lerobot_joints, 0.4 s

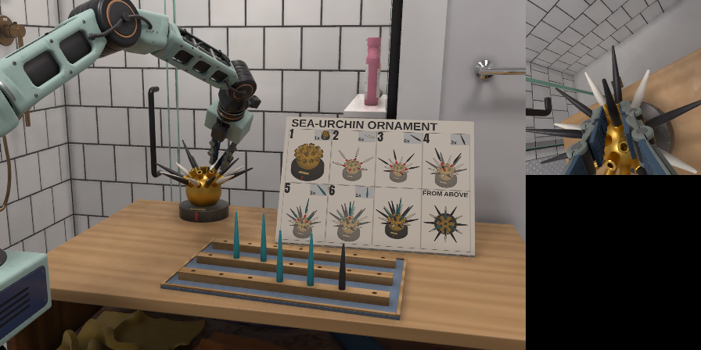R joints 13 59 -17 56 61 52 -39, 809 -137 146, 58 33 -74, -7 -89 -45, 20. Torso joints 374. Base. Camera -542 -535 425, 95 20 -22, 21 -98 0
{"j1.pos": 12.6, "j2.pos": 58.7, "j3.pos": -16.9, "j4.pos": 55.8, "j5.pos": 61.3, "j6.pos": 51.5, "j7.pos": -39.3, "grip.pos": 14, "t1.pos": 374.4, "forward.pos": 0.0, "left.pos": 0.0, "turn_left.pos": 0.0}

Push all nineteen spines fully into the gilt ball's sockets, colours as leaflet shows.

{"j1.pos": 14.1, "j2.pos": 54.6, "j3.pos": -16.6, "j4.pos": 60.5, "j5.pos": 61.2, "j6.pos": 52.5, "j7.pos": -41.7, "grip.pos": 19, "t1.pos": 374.4, "forward.pos": 0.0, "left.pos": 0.0, "turn_left.pos": 0.0}
